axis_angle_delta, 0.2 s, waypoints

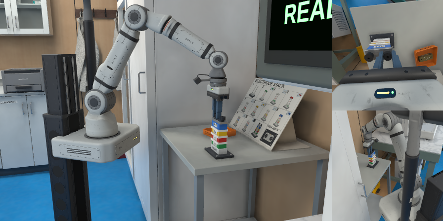R 583 43 159, -1 0 -100, -57 82 0, 23. Base. Camera 776 -1106 430, -33 92 -21, 94 34 -2

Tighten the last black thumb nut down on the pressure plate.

position: 0.1 0.0 0.0; rotation: -0.02 -0.01 -1.00 28.0; gripper: 1.3
base: 0.0 0.0 0.0
